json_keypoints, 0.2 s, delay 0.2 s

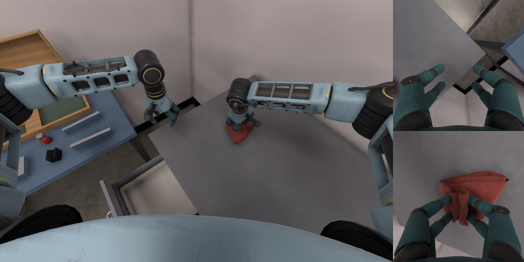R 510 -165 247, 21 -26 -94, -62 71 -33, 27, tips 19 -21 131, 19 22 130, -19 22 130, -19 -19 131. L 458 142 316, 0 0 -100, 18 98 0, 50, tips 19 33 131, 19 -33 131, -19 -33 131, -19 34 131. Base. Head 3 58. Camera 123 4 787, 52 3 -85, 5 -100 0
{"right": {"points": [484.7, -134.2, 360.1, 524.6, -181.6, 254.8, 495.5, -148.7, 239.2], "thumb": [18.6, -21.0, 131.3], "index": [18.6, 21.8, 130.3], "middle": [-18.6, 21.7, 130.1], "ring": [-18.6, -18.7, 131.1]}, "left": {"points": [457.7, 142.5, 436.0, 464.1, 176.8, 316.0, 451.4, 108.0, 316.0], "thumb": [18.6, 33.3, 130.9], "index": [18.6, -32.9, 131.0], "middle": [-18.6, -33.2, 130.9], "ring": [-18.6, 33.5, 130.8]}, "base": [0.0, 0.0, 0.000], "head": [0.050, 1.019]}

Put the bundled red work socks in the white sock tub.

{"right": {"points": [490.2, -141.1, 363.6, 529.9, -187.9, 254.6, 484.5, -136.4, 238.8], "thumb": [18.6, -33.0, 131.1], "index": [18.6, 33.8, 131.3], "middle": [-18.6, 33.1, 130.9], "ring": [-18.6, -33.3, 131.3]}, "left": {"points": [457.7, 142.6, 436.0, 464.0, 176.8, 315.9, 451.3, 108.0, 316.0], "thumb": [18.6, 33.5, 131.1], "index": [18.6, -32.6, 130.9], "middle": [-18.6, -33.7, 130.9], "ring": [-18.6, 33.4, 130.9]}, "base": [0.0, -0.1, 0.000], "head": [0.050, 1.017]}
